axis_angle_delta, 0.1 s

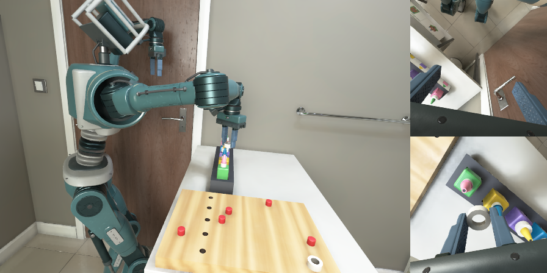R 448 -259 189, 0 -1 -100, -31 95 -1, 33. L 266 147 427, 0 0 -100, 0 100 0, 110. Base. Camera -46 -980 479, 45 84 -29, 89 -45 7

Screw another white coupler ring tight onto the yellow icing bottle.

right position: 1.0 3.2 -0.5; rotation: 0.06 0.00 1.00 8.5; gripper: 2.5
left position: 0.0 0.0 0.0
base: 0.0 0.0 0.0
